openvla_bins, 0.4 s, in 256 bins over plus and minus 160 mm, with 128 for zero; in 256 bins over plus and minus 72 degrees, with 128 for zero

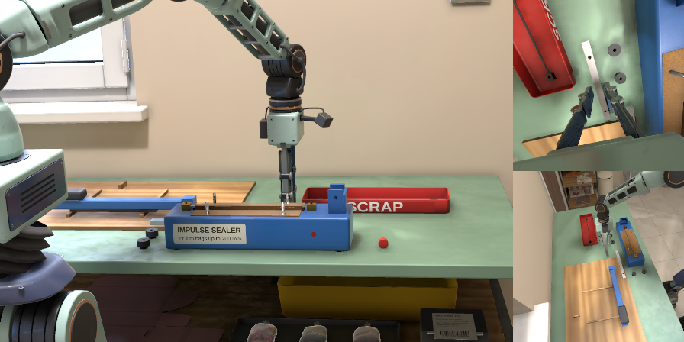R 64 58 1721, 4 97 24, -18 24 -95, 26. Base. Camera 504, -5 -97 -23

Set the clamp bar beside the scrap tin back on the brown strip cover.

129 140 131 128 129 128 49 128 128 128
